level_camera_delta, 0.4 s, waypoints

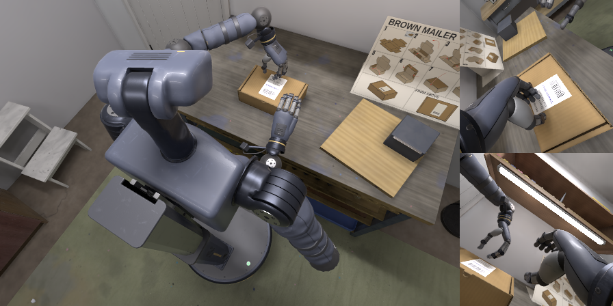R 119 746 524, 34 37 86, 13 -93 35, 62, tips 15 9 125, 21 85 125, 4 85 125, -13 86 122, -27 88 109. L 82 805 733, -21 98 4, -83 -20 53, 33, tips 15 -22 124, 21 -69 126, 4 -70 126, -12 -70 122, -27 -73 109. Base. Camera 1722, -10 90 42, 99 11 0

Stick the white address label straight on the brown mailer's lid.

R500500501500500500501t500500500i500501500m500500500r500500500l500500500 L505530500501500501493t500494499i500503499m500503499r500500500l500501500 B500500500
